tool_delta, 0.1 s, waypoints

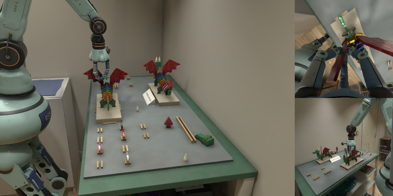R -233 364 1112, -4 100 4, 66 5 -75, 2, tips 0 -12 147, 5 5 146, -7 5 145. Base. Camera 514, 0 39 92, 100 -1 0

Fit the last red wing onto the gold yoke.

R494497505495510499498t500512495i488491492m511492493 B500500500
